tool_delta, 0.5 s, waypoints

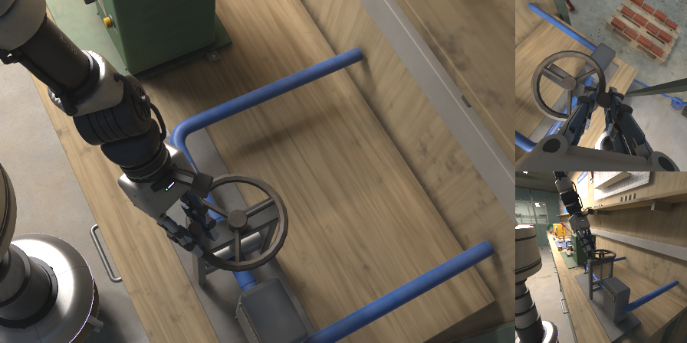R -26 863 253, 38 87 -32, -65 0 -76, 21. Camera 2078, 7 92 38, 100 -8 0

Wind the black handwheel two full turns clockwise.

R458420478512499481479
